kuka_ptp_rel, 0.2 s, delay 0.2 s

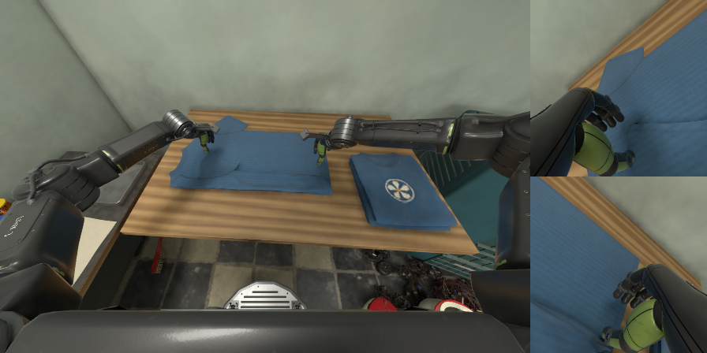R joints 99 40 -119 95 54 -51 78, 583 -204 107, 1 -1 -100, 100 -7 1, 42, tips 15 18 124, 21 75 125, 4 75 125, -13 75 121, -28 77 109. L joints 70 38 -76 73 -129 52 -142, 662 236 92, 7 0 -100, -100 7 -7, 42, tips 15 -18 124, 21 -75 125, 4 -75 125, -13 -76 122, -28 -77 109. Torso joints 433. Base. Head 0 52. Camera 100 0 595, 62 0 -79, 0 -100 0

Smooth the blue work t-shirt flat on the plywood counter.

R: PTP_REL {A1 -1.03, A2 -1.45, A3 -0.77, A4 1.79, A5 -2.75, A6 -1.21, A7 4.34}
R: GRIP(41.7)
L: PTP_REL {A1 -2.49, A2 3.97, A3 1.70, A4 5.42, A5 -0.27, A6 1.60, A7 0.61}
L: GRIP(41.4)
SET_torso({t1 -0.8})
